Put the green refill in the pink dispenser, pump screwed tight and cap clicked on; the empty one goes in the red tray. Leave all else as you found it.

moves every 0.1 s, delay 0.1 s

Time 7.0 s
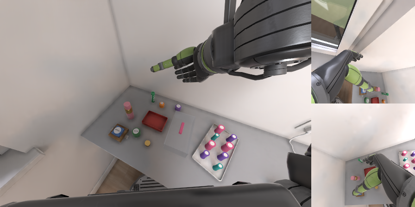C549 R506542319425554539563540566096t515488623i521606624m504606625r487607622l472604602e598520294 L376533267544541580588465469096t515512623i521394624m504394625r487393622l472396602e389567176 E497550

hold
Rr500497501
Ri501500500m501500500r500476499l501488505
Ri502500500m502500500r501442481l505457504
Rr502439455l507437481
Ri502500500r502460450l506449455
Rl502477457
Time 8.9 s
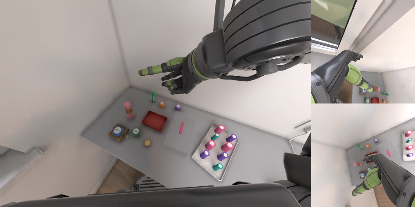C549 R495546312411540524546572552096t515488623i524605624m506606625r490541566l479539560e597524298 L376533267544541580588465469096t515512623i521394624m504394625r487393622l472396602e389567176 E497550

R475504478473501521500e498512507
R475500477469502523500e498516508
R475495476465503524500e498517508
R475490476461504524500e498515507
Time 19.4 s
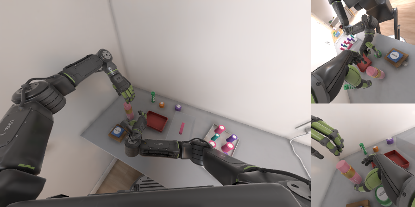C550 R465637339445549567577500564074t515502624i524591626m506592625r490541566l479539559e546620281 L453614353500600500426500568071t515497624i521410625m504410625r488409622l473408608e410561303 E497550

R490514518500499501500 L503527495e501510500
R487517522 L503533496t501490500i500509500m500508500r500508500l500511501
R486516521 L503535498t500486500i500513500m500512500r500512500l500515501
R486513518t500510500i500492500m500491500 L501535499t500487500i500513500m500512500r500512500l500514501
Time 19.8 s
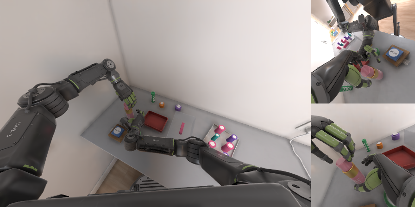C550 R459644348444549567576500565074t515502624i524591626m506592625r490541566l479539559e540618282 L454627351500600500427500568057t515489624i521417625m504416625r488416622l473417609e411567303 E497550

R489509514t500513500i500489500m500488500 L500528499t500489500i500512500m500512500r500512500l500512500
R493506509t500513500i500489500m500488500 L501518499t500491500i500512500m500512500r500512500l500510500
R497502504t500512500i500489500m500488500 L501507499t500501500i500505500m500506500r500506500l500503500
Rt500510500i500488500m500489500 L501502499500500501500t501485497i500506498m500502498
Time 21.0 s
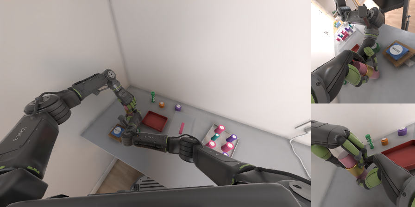C550 R455648353443549567576500565039t516521624i524575626m506574625r490540562l479539556e534616284 L453637352499600501411499546039t509480623i522428625m505424625r488431622l473430609e405572299 E497550

Rr500500497l500500498 L503502499500468499500t512462487
Rr500500497l500501498 L502502500500477499500
L502502500500488500500
Rr500501497l500501498
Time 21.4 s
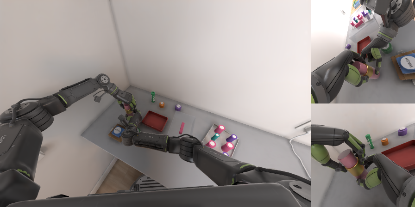C550 R456648353443549566576500565039t515521624i524575626m506574625r491540559l479540553e535616284 L454636352500600501401500514039t514480624i522427625m504425625r487431622l473430609e397572294 E497550

L502503498499499500500
hold
Rr499501499l500501499
L501503498500497500500
L501503498500487500500
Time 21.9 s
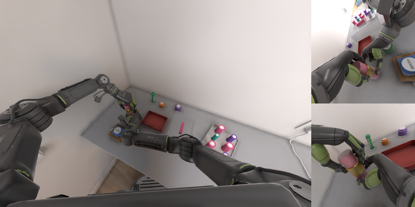C550 R455648353443549567576500565039t515520624i524575626m506574625r490542556l478541552e535616284 L454636352500600501401500511039t516481624i521427625m504425625r487431622l473430609e396573293 E497550

Rr500502499 L502503497499476500500
L502503497499468500500e480492485
L502503498499463500500
L501503498500463500500e484483489
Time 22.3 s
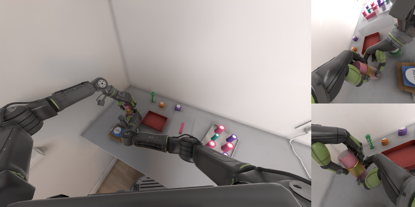C550 R456648353443549567576500565039t515520624i524575626m506574625r490543556l478542551e535616284 L454636352499600501403500475039t516480624i521427625m504425625r487431622l473430609e388569287 E497550

L501503497500467499500
L501503497499470499500
L501503497499471499500e497490499
L502504497499470500500
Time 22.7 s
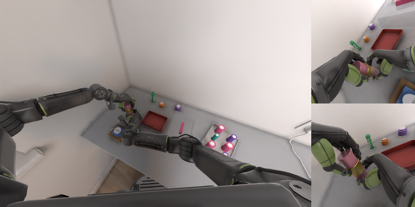C550 R455648353443549567576500565039t515520624i524575626m506574625r490543556l478542551e534616284 L454636353500600501426500433039t516480624i521426626m504425625r487432622l473430609e385563285 E497550

L502504497499469500500
L501504497499468500500
L501504498500462500500
L501504498500454500500
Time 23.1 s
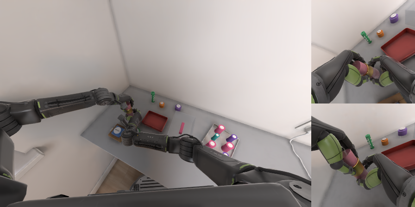C550 R455648353443549567576500565039t515520624i524575626m506574625r490543556l478542551e535616284 L455636353500600501471501404039t515479624i521426626m504424625r487432622l473430609e386567286 E497550

L500504498499449499500e523518517
L500504499499447499500t505464487i499524493m500514496e531516522
L500504499499447500500e536516523
L500503498499448501500e540517522
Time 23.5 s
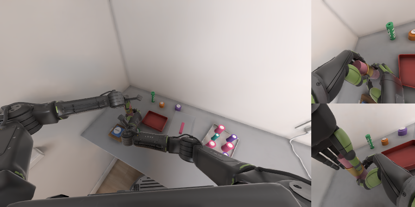C550 R455648353443549567576500565039t515520624i524575626m506574625r490543556l478542551e534616284 L455636353501600501545500411039t516479624i522426626m503424625r487432622l473430609e398574294 E497550

L500503498499455501500
L500503497500466500500
L500503497500480500500
L500503497499491501500
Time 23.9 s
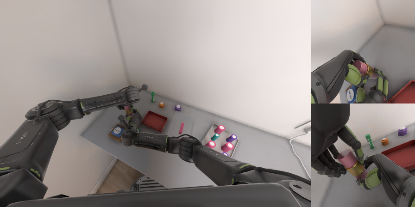C550 R455648353443549567576500565039t515520624i524575626m506574625r490543556l478542551e534616284 L454636353500600502583501444039t517479624i522426626m503424625r488432622l473430609e409579299 E497550

Lt502464487
hold
Lt501467489i498522494m501512497
Lt501485497i499510498m501506499
Lt500501500i500499500m500499500
L500503497499508500500t500503500i501498500m500498500r500497500l500497500
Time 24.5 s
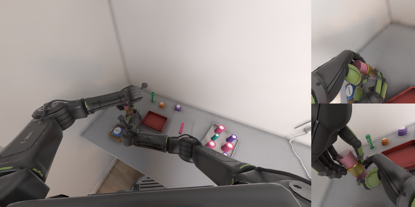C550 R455648353443549567576500565039t515520624i524575626m506574625r490543556l478542551e534616284 L454636353500600501584501446041t517480624i522424626m504424626r487432622l473430609e410579300 E497550

L500503497499520500500t500504500i500496500m500496500r500495500l500495500e483493494
L501501498500534500500t499514500i500489500m500488500r500483500l500483500
L501498498500547500500t499514500i499486499m500487499l500483500
L501498498500554500500t499510500i499491499m500493499r500487500e460483477
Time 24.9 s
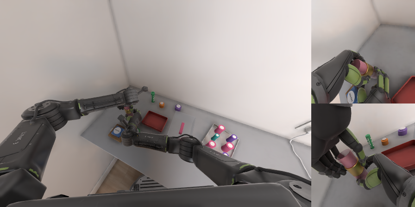C550 R455648353443549567576500565039t515520624i524575626m506573625r490543556l478542551e534616284 L455637353500600500558500419057t517488624i522416626m504416626r487421622l472419610e399575294 E497550

L501497498500555500500t499503500i499498500m500499500
L501497498500552500500i500503500l500499500
L501498498500549500500e479477486
L501498499501544500500
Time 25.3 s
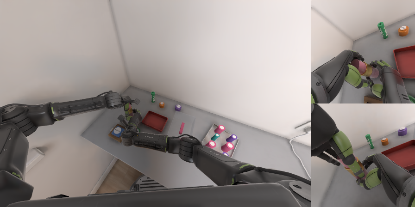C550 R455648353443549567576500565039t515520624i524575626m506574625r490543556l478542551e534616284 L455637352499600499482499402067t515494624i521412625m503412625r487413622l472411609e387567286 E497550

L501497500501536499500
L500498500500530499500
L500497500500528500500
L500497500501527500500
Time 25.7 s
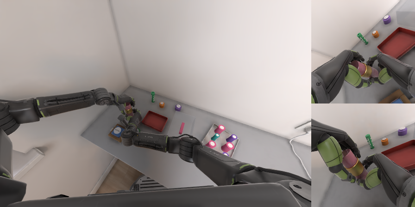C550 R455648353443549567576500565039t515520624i524574626m506573625r490543556l478542551e534616284 L454637352500600500435499424067t515494624i521413625m503412625r487412622l472411609e385561286 E497550

L500498500501528500500
L500499499500529500500e505519502
L501499499500529501500e508525503
L500499499501533501500e514530506
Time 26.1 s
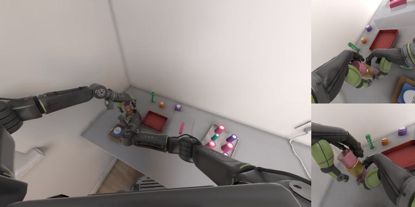C550 R455648353443549567576500565039t516520624i524575626m506573625r490543556l478542551e534616284 L454636352500600500410500457067t515494624i521413625m503412625r487412622l472411609e387567287 E497550

L500498499501543501500
L500499499500551501500
L501499500500554501500
L501498500500551501500t500489500i500510500m501510500r500509500l500508500
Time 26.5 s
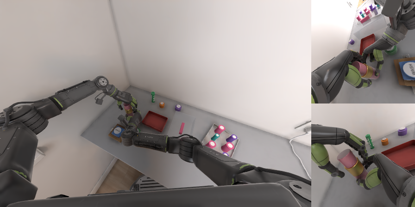C550 R456648353444549567576500565039t516520624i524574626m506573625r490543556l478542551e535616284 L454637352500600500402500521067t515494624i521413625m503412625r487412622l472411609e401574296 E497550

L500498500500541501500t500487500i500513500m501512500r500512500l500510500
L500498500500528501500t500488500i500513500m500512500r500512500l500510499
L500498499501514501500t500502500i500512500m500512500r500512500l500509499
L501499499501500501500t499500500i500505500m500506500r500506500l500506500
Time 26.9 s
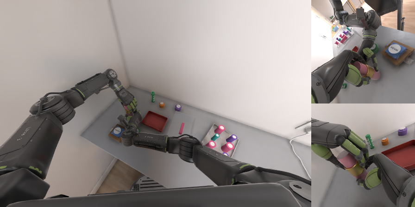C550 R455648353444548567576500564039t516520624i524574626m506573625r490543556l478542551e534616284 L454636351501600500426501568045t516485624i521426625m504424626r487424622l473422609e413573303 E497550

L500499499500485501500t499488498i500503499m500501499
L500499499500471501500t501470494i499508498m500501498e471501486
L501499499500458500500t504459488i499516495m500506497
L502498499500449499500t504463489i499518495m500509497
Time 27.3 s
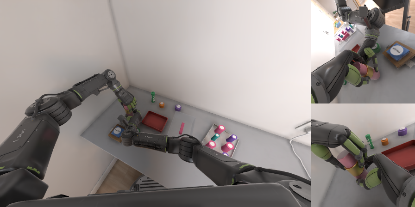C550 R455648353444548567576500564039t516520624i524574626m506573625r490543556l478542551e534616284 L453636351499600500410499543040t515482624i521427625m504426625r487429622l472427609e402574296 E497550

L503498498500448499500t505463487i499523493m500515496r500504500l500504500e459497470
L503499498500451499500t504464488
L503499499500457499500
L503499499500463500500t505464487i499524493
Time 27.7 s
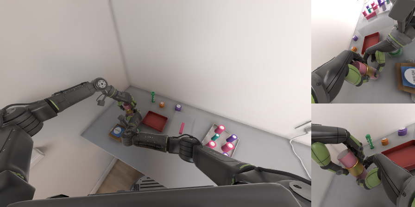C550 R456648353443549567576500565039t516520624i524574626m506573625r490543556l478542551e535616284 L454636352500600500404500471039t515480624i521427625m503425625r487432622l472430609e388572285 E497550

L502499499500466500500t505463487r500505498
L501500499500466500500
L501500499500466500500
L501500499500466500500
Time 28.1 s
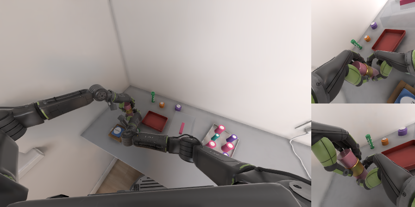C550 R455648353443548567576500565039t515520624i524574626m506573625r490543556l478542551e535616284 L455636352500600500431500427038t515480624i522428625m503426625r487434621l472431609e384569283 E497550

L501501499500464500500
L501501500500458501500
L500501500499453501500
L500501500499449500500
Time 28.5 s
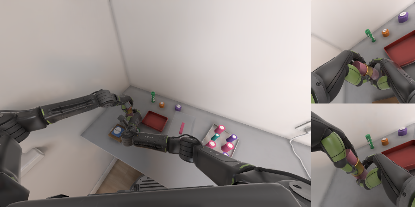C550 R455648353443548567576500565039t515520624i524574626m506573625r490543556l478542551e535616284 L455636352501600501482501402038t516480624i522427625m503425625r487434621l472431609e388575285 E497550

L500501500499446500500
Ri497478494m500482494 L500501500499444501500
L500501499499446501500e544515524
L500501498499456501500m502516495r501501500
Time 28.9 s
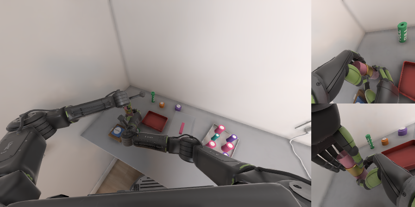C550 R455648353443548567576500565039t515520624i524574626m507573625r490543556l478542551e534616284 L455636353501600502565500424038t517480624i522427625m503426625r487435621l472431609e403583294 E497550

L500501497499469501500
L501501497498483501500
hold
hold
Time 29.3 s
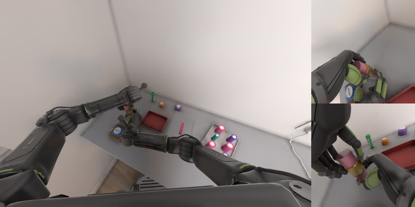C550 R455648353443548567576500565039t515520624i524574626m507573625r490543556l478542551e534616284 L454636353501600502584500446038t517480624i522427625m504426625r488435621l472431609e410585297 E497550

Lt502465488i498523493m500515496
Lt501483496i499511497m500507498r500501500
L501501497499502501500t500501500i500499500m501500500r500499500
L501501497499511501500t500502500i500498500m501498500r500497500l500497500
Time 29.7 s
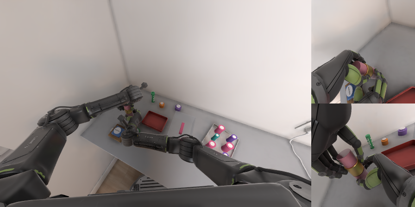C550 R455648353443548567576500565039t516520624i524574626m507573625r490543556l478542551e534616284 L454636353500600502582501443041t518481624i522425625m504424625r488434621l472431609e410585297 E497550

L501501497499524501500t499505500i500497500m500496500r500495500l500495500
L501501497499539501500t498513500i500490500m500489500r500486501l500483500e469488487
L502500497499550501500t498514500i499486500m500485500r500485501l500482500
L501498498499554501500t498510500i498487500r500485500
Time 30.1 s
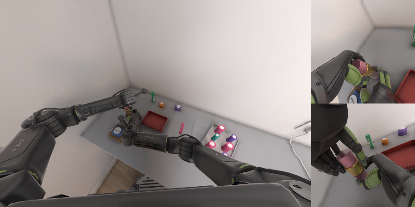C550 R455648353444549567576500565039t516520624i524574626m507573625r490543556l478542551e534616284 L455636352500600500535500406066t516493624i522412626m504411626r488420622l472412610e398581291 E497550

L501499498500555501500t499503500i499496500m500498500r500490499e464482477
L501498499500552500500i499502500
L500498499500548500500i500504500m500504500e479477488
L500498500500543500500r500499500
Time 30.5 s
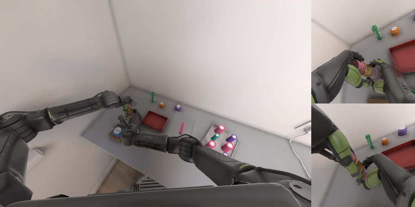C550 R455648353444549567576500565039t516520624i524574626m507573625r490543556l478542551e534616284 L455636351500600500461499408067t516494624i521412626m504412626r488412621l472410609e386572284 E497550

L499498500501537500500
L499498501501533500500
L499498500500532500500
L500498500500532501500
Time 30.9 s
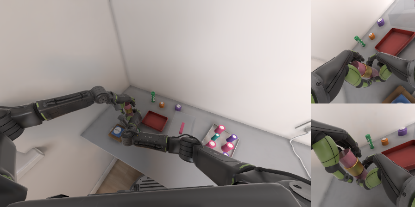C550 R455648353444549567576500565039t516520624i524574626m507573625r490543556l478542551e535616284 L454636352500600500421500438067t516494624i521413625m504412626r488412621l472410609e384568284 E497550

L501498500501533501500
L501499499500534500500
L500498499500540500500e520524511
L500499499500548501500
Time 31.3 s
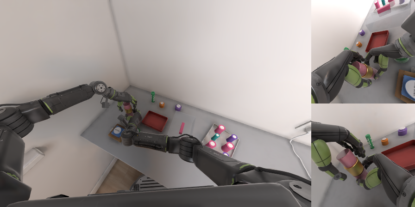C550 R456648353444549567576500565039t516520624i524574626m507573625r490543556l478542551e535616284 L454635352500600500402500480067t516494624i521413625m504412626r488412621l472410609e390573288 E497550

L500500499500553501500
L501498501501554501500t499497500i500502500m500502500r500503500l500501500
L501498500501547501500t499488500i500512500m500512500r500512500l500511500
L500498499500536501500t500488500r500512500l500511500
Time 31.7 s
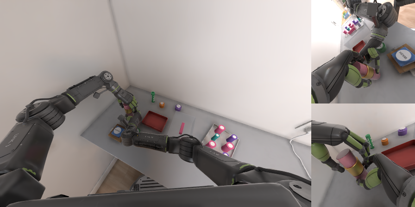C550 R455648353443549567576500565039t516520624i524574626m507573625r490543556l478542551e534616284 L454636351501600501415500553060t515491624i521416626m504415626r488416621l472414610e408575299 E497550

L499498500500522501500t500489500i500511500m500512500r500512500l500511500
Lt500503500i500513500m500513500r500512500l500511500
L501499499500494501500t500496499i500502499m500501499r500505500l500505500
L502499499500480501500t500482497i500506498m500501498
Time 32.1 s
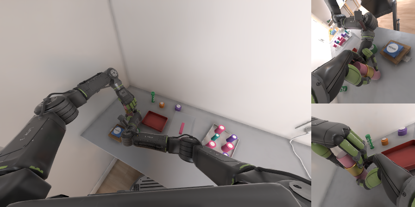C550 R455648353444549567576500564039t516520624i524574626m507573625r490543556l478542551e534616284 L454636351500600500424501565044t516488625i521430626m504429626r488431621l472428610e412575302 E497550

L501499499501465500500t502464491i499510497m500502498e465504482
L501499498501453500500t504461489i499516496m500507498
L502499498500448499500t504464489i499517495m500509497
L503499498500448499500t505463487i499524493m500515496r500504500l500504500
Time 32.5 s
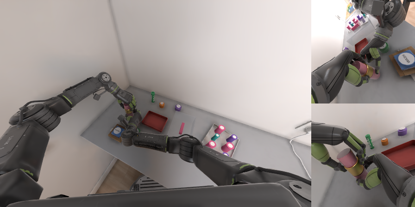C550 R456648353444549567576500564039t516520624i524574626m507573625r490543556l478542551e535616284 L454636352499600500400499508040t515481624i521426625m504425625r488429621l472427609e396576291 E497550

L503499498500452499500l500505500e470495475
L503499499500457499500r500504500
L503499499500461500500
L502500498500463500500
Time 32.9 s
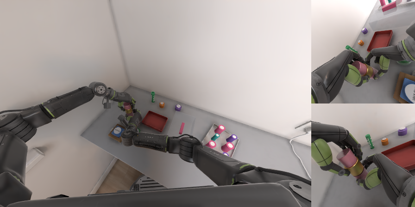C550 R456648353443548567576500565039t516520624i524574626m507573625r490543556l478542551e535616284 L455636352499600500416499445039t515481624i521427625m503425625r488433622l472432609e386574283 E497550

L502500498500464500500t505463487m502515496r500505499e494503492
L502500498500464500500
L502500499500462500500
L502501499500457500500
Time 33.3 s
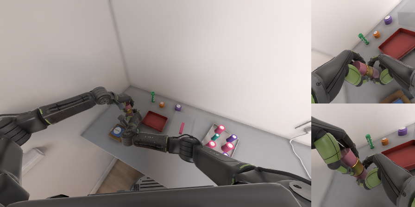C550 R455648353443548567576500565039t516520624i524574626m507573625r490543556l478542551e535616284 L455635352500600500457500410039t515481624i521427625m504425625r487435621l472432609e385576281 E497550

L501501499500452500500m501516496r500502499
L501501499500448500500
Ri498479495m498482495 L501501499500445500500
L501501499499444500500e542517525
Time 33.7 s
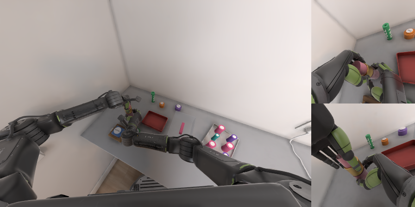C550 R455648353443548567576500565039t515520624i524574626m506573625r490543556l478542551e535616284 L455635353501600501531501405039t516480624i521427625m504425625r487435621l472432609e396585287 E497550

L501501499499447500500
L501501498499457501500
L501501497499469501500
L502501497499484501500
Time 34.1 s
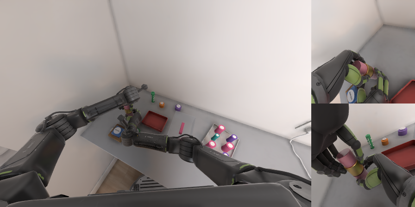C550 R455648353443548567576500565039t515520624i524574626m505573625r490543556l478542551e534616284 L454635353500600501583501444039t517480624i521426625m504426625r487436621l472432609e411590294 E497550

hold
L502501498499499500500
hold
Lt501473493i499518496m500511497
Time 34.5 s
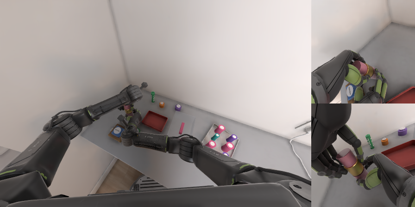C550 R455648353443548567576500565039t515520624i524574626m505573625r490543556l478542551e534616284 L454635353500600501584501446039t517480624i521426625m504425625r487436621l472432609e412590295 E497550

Lt500492499i500505499m500503499
L502501498499503500500t500501500i500499500m500499500r500499500l500499500
L502501498499513500500t500503500i500497500m500497500r500496500l500496500
L502501497500526500500t500506500i500496500m500495500r500493500l500493500e477492492
L502500497500540501500t499516500i499486500m500485500r500483501l500482500
